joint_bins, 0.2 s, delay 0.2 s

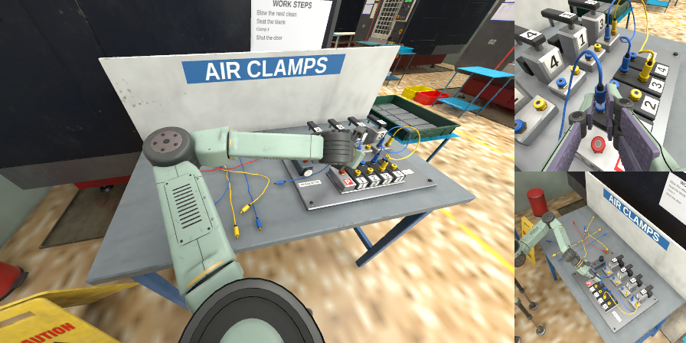R joints -32 102 84 125 123 51 -60, 677 -367 113, 52 -65 -56, -79 -62 -1, 12. Torso joints 608. Base. Head -4 44. Camera 238 -6 492, 72 -5 -69, -7 -100 0

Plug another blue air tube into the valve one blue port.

129 126 132 128 133 127 126 0 129 128 128 128 128 128
